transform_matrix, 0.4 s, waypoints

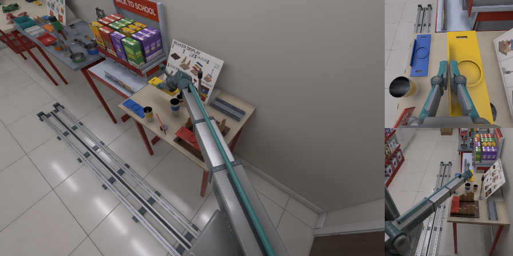R 487 860 988, -3 82 -58, 100 3 0, 3. Base. Camera 11 216 1638, 45 37 -81, 64 -77 0
matrix: -0.022 0.999 -0.026 0.487 0.577 0.034 0.816 0.860 0.816 0.002 -0.577 0.988; gripper: 0.003
base: 0.000 0.000 0.000

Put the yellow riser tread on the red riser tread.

matrix: -0.016 1.000 -0.019 0.465 0.578 0.025 0.816 0.728 0.816 0.002 -0.578 1.078; gripper: 0.000
